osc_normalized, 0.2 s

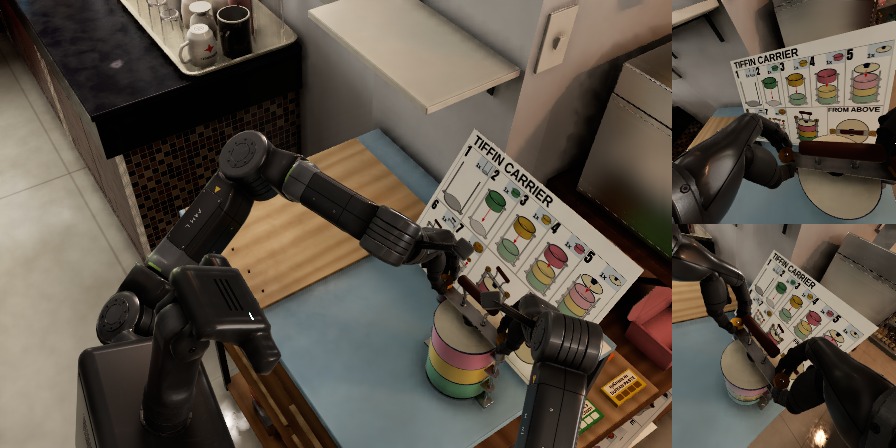R 614 -65 198, -18 23 -96, 78 63 0, 20, tips 15 28 124, 24 61 126, 6 64 126, -10 40 66, -21 40 59. L 590 77 196, 18 -22 -96, -78 -63 0, 20, tips 15 -30 124, 24 -64 125, 6 -65 125, -10 -40 65, -21 -39 59. Base. Camera 111 -484 1088, 30 62 -73, 90 -43 1

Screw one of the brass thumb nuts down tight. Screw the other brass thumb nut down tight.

[0.000, 0.000, 0.000, -0.007, 0.003, -0.048, 0.92, 0.000, 0.022, -0.007, 0.000, -0.010, -0.002, 0.000, -0.009, -0.003, 0.000, 0.000, -0.013, -0.001, 0.000, -0.006, 0.002, 0.001, -0.002, -0.001, 0.000, -0.049, 0.90, 0.001, -0.010, -0.002, 0.000, 0.006, -0.004, 0.000, 0.000, 0.000, 0.000, 0.000, -0.008, 0.005, 0.000, -0.012, 0.000, 0.000, 0.000]
